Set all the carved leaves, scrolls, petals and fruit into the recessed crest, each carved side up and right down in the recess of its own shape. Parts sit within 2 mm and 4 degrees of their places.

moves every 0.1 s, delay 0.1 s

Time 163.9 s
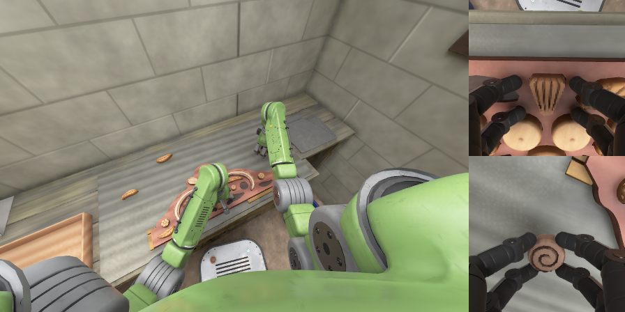C556 R537663368500600500438500422018t519483645i518516645m482516645r482483646e543614292 L484672305500600500411500455047t519530647i518467647m482470647r482534646e451632239

Ri503487495m503488495r503512495 L499491499t500495499i500508499m500508499r500493499
Ri503487495m503488496r503512496 L500485499t500493498i500510498m500511498r500490498
R499499498i503487495m503488496r503512496 L498483499500499500500t500501500i500501500m500499500r500498500
R497500495500497500500i503487495m503488496r503512496 L490486502500496500500
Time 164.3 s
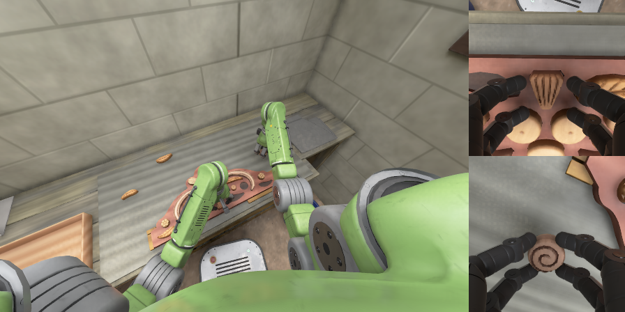C556 R537663367500600500438500422018t519483645i518516645m482516645r482483646e543614291 L484667304500600500411500455033t519525645i518475645m482477645r482526645e452629239

R495500491500494500500i503487495m503488495r503513495 L480489506500491500500i500495501
R491501486500491500500i503487495m503488495r503513495 L468493509500486500500
R488501481500488500500i503487495m503488495r503513496 L457496513500481500500
R486502477500486500500i503487495m503488496r503512496 L447498516500477501500
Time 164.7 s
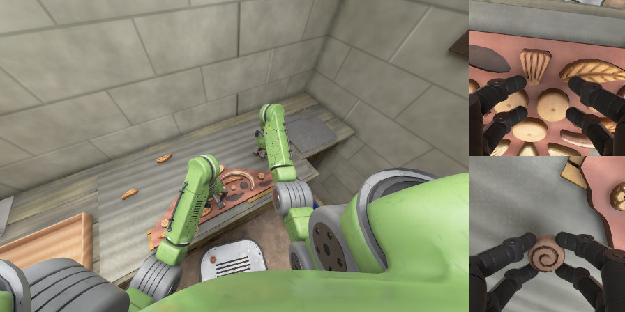C556 R534664363500600500447500415018t519483645i518516645m482516645r482483646e542615286 L473663308501600500420500441042t519529646i518471646m482471646r482529646e451627239

R485502475500484500500i503487495m503488496r503512496 L440499518501474501500
R485502474500483500500i503487495m503488496r503513496 L437499519501472501500
R484502474500483500500i503487495m503488495r503513495 L437500518500472501500
R484502474499483500500i503487495m503488495r503513495 L436500517500472501500
